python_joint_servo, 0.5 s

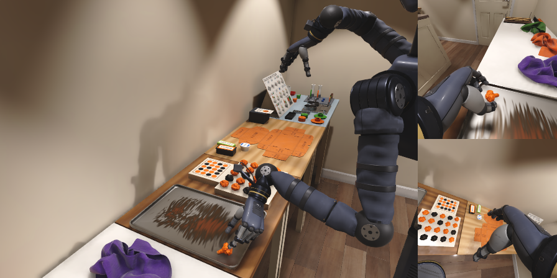R joints 120 15 -84 108 85 -96 93, 440 34 476, 0 0 -100, 100 0 0, 96, tips 15 -12 123, 21 106 124, 4 106 125, -13 107 122, -28 104 102. L joints -20 14 17 117 -32 -102 136, 278 524 64, 35 46 -81, 80 -60 0, 30, tips 15 -15 124, 15 -78 126, 6 -43 74, -10 -41 66, -21 -39 59. Torso joints 839. Base. Camera -187 1017 673, 69 -60 -40, -66 -75 1
right.servo_j([2.097, 0.258, -1.470, 1.888, 1.483, -1.673, 1.619])
right.gripper.move(0.096)
right.move_thumb(0.015, -0.012, 0.123)
right.move_index(0.021, 0.106, 0.124)
right.move_middle(0.004, 0.106, 0.125)
right.move_ring(-0.013, 0.107, 0.122)
right.move_little(-0.028, 0.104, 0.102)
left.servo_j([-0.343, 0.246, 0.297, 2.047, -0.550, -1.785, 2.374])
left.gripper.move(0.030)
left.move_thumb(0.015, -0.015, 0.124)
left.move_index(0.015, -0.078, 0.126)
left.move_middle(0.006, -0.043, 0.074)
left.move_ring(-0.010, -0.041, 0.066)
left.move_little(-0.021, -0.039, 0.059)
torso.move(0.839)
base.move(0.000, 0.000, 0.000)

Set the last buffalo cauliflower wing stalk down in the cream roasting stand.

right.servo_j([2.098, 0.256, -1.469, 1.887, 1.484, -1.674, 1.620])
left.servo_j([-0.353, 0.250, 0.310, 2.030, -0.540, -1.757, 2.378])
left.move_thumb(0.015, -0.016, 0.124)
left.move_middle(0.006, -0.043, 0.075)
left.move_little(-0.021, -0.039, 0.060)
